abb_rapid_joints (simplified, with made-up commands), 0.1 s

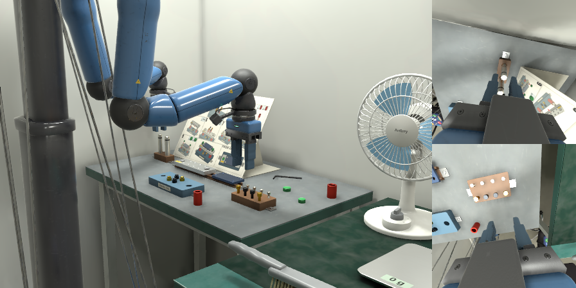R joints 15 -16 122 0 -106 -14, 323 -279 142, 0 0 -100, -1 -100 0, 41. L joints 21 11 91 0 -101 69, 474 366 125, 0 -1 -100, 100 0 0, 27. Torso joints 808. Base. Camera -602 -1268 511, 62 75 -23, 77 -64 0
T_ROB_R: MoveAbsJ [14.6,-16.1,122.0,-0.1,-106.0,-14.2], v10, fine, tool0;
T_ROB_R: g_MoveTo 40.7;
T_ROB_L: MoveAbsJ [21.0,10.7,90.7,0.3,-101.4,69.2], v10, fine, tool0;
T_ROB_L: g_MoveTo 26.7;
Set_torso [808.5];
Set_base [0.0,0.0,0.0];

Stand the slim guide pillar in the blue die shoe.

T_ROB_L: MoveAbsJ [20.8,10.4,88.4,0.0,-98.5,69.4], v100, fine, tool0;
Set_base [-0.1,0.1,0.0];
